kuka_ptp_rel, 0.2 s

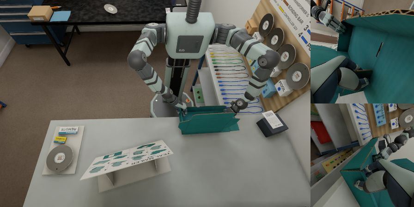R joints 108 17 26 115 -12 15 -113, 424 -30 909, 37 2 -93, -6 100 0, 5, tips 13 31 105, 18 49 105, 3 49 106, -11 50 103. L joints 106 28 -1 96 -36 -4 -119, 488 225 874, 40 2 -92, -4 100 0, 0, tips 10 -30 104, 16 -40 105, 3 -41 105, -11 -42 102. Torso joints 831. Base. Camera 909 -198 1874, -50 0 -86, 0 100 0

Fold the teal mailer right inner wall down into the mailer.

R: PTP_REL {A1 0.66, A2 2.77, A3 -2.22, A4 1.56, A5 -1.57, A6 -0.48, A7 -2.39}
R: GRIP(0.0)
R: SET_thumb({thumb_x 0.0, thumb_y 2.7, thumb_z -1.1})
R: SET_index({index_x 0.0, index_y -1.1, index_z -0.3})
R: SET_middle({middle_x 0.8, middle_y -1.1, middle_z -1.3})
R: SET_ring({ring_x 0.4, ring_y -2.5, ring_z -0.5})
L: PTP_REL {A1 0.06, A2 -2.33, A3 1.31, A4 1.02, A5 1.03, A6 1.74, A7 0.76}
L: SET_thumb({thumb_x 0.1, thumb_y 1.4, thumb_z 0.9})
